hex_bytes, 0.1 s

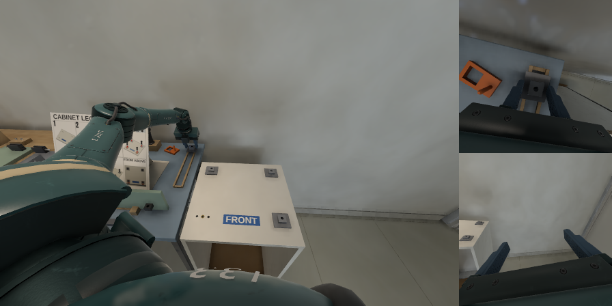R 475 266 -137, 33 12 94, 89 -38 -26, 110. L -207 493 670, 3 97 26, 100 -1 -5, 46. Base. Head 33 39. Camera 1249, 0 63 78, 100 0 0

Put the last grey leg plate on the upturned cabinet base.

800800800800800800000800800800800800800954800800800800800
